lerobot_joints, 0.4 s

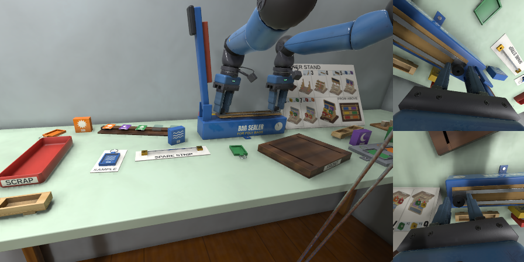R joints -17 28 54 0 -83 9, 572 -65 106, 0 0 -100, -14 99 0, 38. L joints -9 24 60 -9 -86 39, 571 171 106, 0 15 -99, -48 87 13, 38. Torso joints 845. Base. Camera -108 446 299, 90 -24 -37, -25 -97 3
{"right_j1.pos": -17.1, "right_j2.pos": 28.2, "right_j3.pos": 54.4, "right_j4.pos": -0.3, "right_j5.pos": -82.6, "right_j6.pos": 9.2, "right_grip.pos": 40, "left_j1.pos": -9.1, "left_j2.pos": 24.4, "left_j3.pos": 60.1, "left_j4.pos": -8.7, "left_j5.pos": -85.8, "left_j6.pos": 38.6, "left_grip.pos": 40, "t1.pos": 845.0, "forward.pos": 0.0, "left.pos": 0.0, "turn_left.pos": 0.0}

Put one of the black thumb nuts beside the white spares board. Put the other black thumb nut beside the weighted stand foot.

{"right_j1.pos": -17.2, "right_j2.pos": 28.4, "right_j3.pos": 54.2, "right_j4.pos": -0.3, "right_j5.pos": -82.7, "right_j6.pos": 21.5, "right_grip.pos": 16, "left_j1.pos": -9.2, "left_j2.pos": 24.7, "left_j3.pos": 59.8, "left_j4.pos": -8.8, "left_j5.pos": -85.9, "left_j6.pos": 26.0, "left_grip.pos": 17, "t1.pos": 845.0, "forward.pos": 0.1, "left.pos": 0.0, "turn_left.pos": 0.0}
